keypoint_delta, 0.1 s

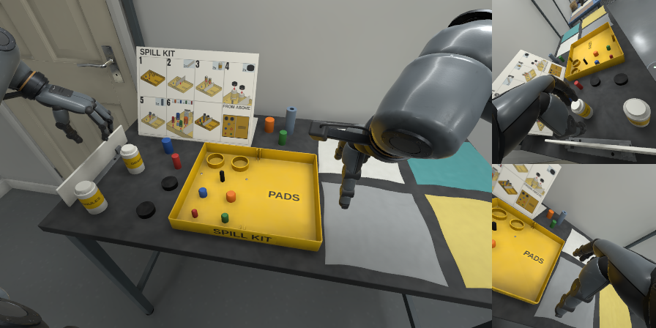R 180 308 295, 0 100 0, 30 0 96, 96, tips 17 -13 122, 29 106 124, 6 107 125, -18 107 121. L -399 363 490, 1 100 0, -96 1 -28, 46, tips 17 -16 124, 26 -78 124, 6 -79 124, -15 -79 121. Base. Head 17 43. Camera 522, 0 69 73, 100 0 0

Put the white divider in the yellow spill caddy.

R500500500 L484514510494501510506500495t500500500i500500500m500500500r500500500 B500500500
